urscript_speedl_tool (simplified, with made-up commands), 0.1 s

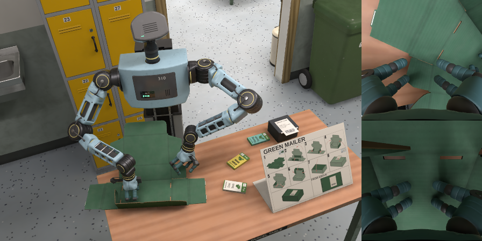R -342 1425 1113, 0 100 -1, -1 1 100, 34, tips 17 -25 110, 19 25 110, -19 25 110, -19 -26 111. L -101 1371 1199, -26 95 -17, -83 -30 -47, 49, tips 18 32 116, 19 -33 117, -19 -32 117, -19 32 117. Base. Camera 2223, -5 65 75, 100 8 0

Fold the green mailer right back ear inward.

right: speedl(in_tool([0.000, 0.000, 0.000, 0.00, 0.00, 0.00]), a=5)
right: rq_move(152)
right: set_thumb([0.000, 0.000, 0.000])
right: set_index([0.000, 0.000, 0.000])
right: set_middle([0.000, 0.000, 0.000])
right: set_ring([0.000, 0.000, 0.000])
left: speedl(in_tool([-0.040, -0.030, -0.016, -0.05, -0.02, -0.22]), a=5)
left: rq_move(164)
left: set_thumb([0.000, 0.000, 0.000])
left: set_index([0.000, 0.009, -0.011])
left: set_middle([0.000, 0.009, -0.012])
left: set_ring([0.000, -0.011, -0.012])
set_base([0.000, 0.000, 0.00])
